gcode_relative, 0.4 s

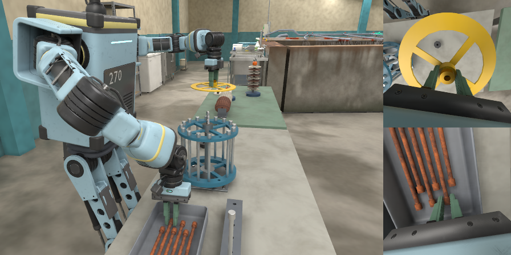R 353 -300 20, 1 -17 -98, -100 -1 0, 15. L 393 361 325, -1 0 -100, 33 95 0, 37. Base. Camera 560 -950 571, -20 92 -34, 98 20 -1

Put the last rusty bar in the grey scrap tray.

T1 G91 G1 X0.1 Y0.0 Z-0.6 A0.2 B-0.4 C0.0 S25.2
T2 G91 G1 X0.0 Y0.0 Z0.0 A0.0 B0.0 C0.0 S27.8
